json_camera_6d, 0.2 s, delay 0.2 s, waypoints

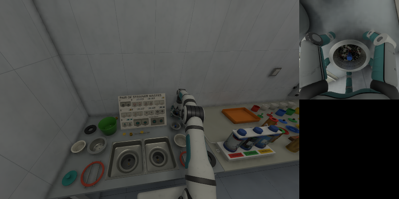R 284 147 1034, 0 82 57, -11 -56 82, 116, tips 0 -66 147, 62 -20 147, 38 53 147, -39 53 147, -62 -20 146. Base. Camera 1587, 0 -82 -57
{"arm": {"position": [0.284, 0.147, 1.034], "rotation": [-0.994, 0.061, -0.092, -0.110, -0.565, 0.818], "gripper": 0.116, "thumb": [0.000, -0.066, 0.147], "index": [0.062, -0.020, 0.147], "middle": [0.038, 0.053, 0.147], "ring": [-0.039, 0.053, 0.147], "little": [-0.062, -0.020, 0.146]}, "base": [0.000, 0.000, 0.000]}

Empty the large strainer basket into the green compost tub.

{"arm": {"position": [0.284, 0.151, 1.037], "rotation": [-0.994, 0.061, -0.092, -0.110, -0.567, 0.816], "gripper": 0.113, "thumb": [0.000, -0.062, 0.147], "index": [0.061, -0.020, 0.147], "middle": [0.038, 0.053, 0.147], "ring": [-0.038, 0.052, 0.147], "little": [-0.060, -0.019, 0.146]}, "base": [-0.001, 0.000, 0.000]}
